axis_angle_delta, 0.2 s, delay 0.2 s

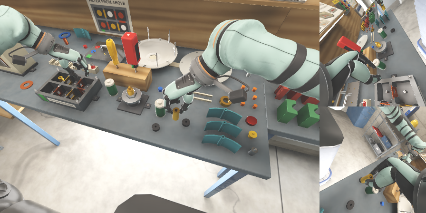R 376 64 1010, 0 0 -100, -31 95 0, 5, tips 13 27 105, 13 51 105, 6 38 53. L 459 423 982, 0 0 -100, -45 89 0, 13, tips 12 -22 104, 13 -57 106, 6 -37 62. Base. Head 17 46. Camera 141 25 1349, 56 20 -80, 28 -96 -4

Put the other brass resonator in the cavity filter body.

right position: -5.3 8.1 0.3; rotation: 0.01 -0.01 1.00 16.2; gripper: 0.0; thumb: 0.1 1.1 -0.3; index: 0.1 -1.0 -0.3; middle: 0.0 0.0 0.0
left position: 0.0 0.0 0.0; gripper: 1.3; thumb: 0.0 0.1 0.0; index: 0.0 0.0 0.0; middle: 0.0 0.0 0.0
base: 0.0 0.0 0.0
head: 0.1 0.0
